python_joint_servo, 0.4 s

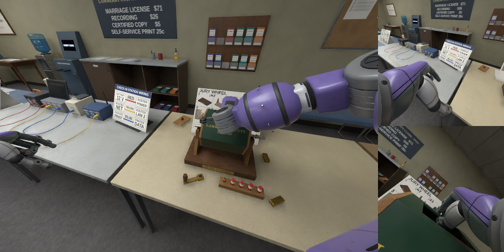R joints -43 136 43 105 -161 83 -64, 635 -332 1053, 49 -44 -75, 65 -39 65, 0, tips 15 38 123, 24 51 125, 6 52 124, -10 43 55. L joints 46 42 14 116 58 -90 45, 512 301 1073, 19 -56 -81, -95 -31 -1, 47, tips 15 -4 124, 15 -89 125, 6 -43 74, -10 -40 66. Torso joints 446. Base. Head -15 35. Camera 166 -23 1348, 79 -21 -58, -25 -97 0
right.servo_j([-0.746, 2.381, 0.757, 1.840, -2.804, 1.442, -1.109])
right.gripper.move(0.000)
right.move_thumb(0.015, 0.038, 0.123)
right.move_index(0.024, 0.051, 0.125)
right.move_middle(0.006, 0.052, 0.124)
right.move_ring(-0.010, 0.043, 0.055)
left.servo_j([0.808, 0.732, 0.247, 2.026, 1.020, -1.568, 0.779])
left.gripper.move(0.047)
left.move_thumb(0.015, -0.004, 0.124)
left.move_index(0.015, -0.089, 0.125)
left.move_middle(0.006, -0.043, 0.074)
left.move_ring(-0.010, -0.040, 0.066)
torso.move(0.446)
base.move(0.000, 0.000, 0.000)
head.move(-0.255, 0.612)

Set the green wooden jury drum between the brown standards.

right.servo_j([-0.757, 2.384, 0.752, 1.835, -2.796, 1.434, -1.105])
right.move_thumb(0.020, 0.075, 0.101)
right.move_index(0.016, 0.025, 0.110)
right.move_middle(0.005, 0.035, 0.113)
right.move_ring(-0.010, 0.043, 0.056)
left.servo_j([0.805, 0.732, 0.250, 2.027, 1.021, -1.567, 0.779])
left.move_middle(0.006, -0.044, 0.074)
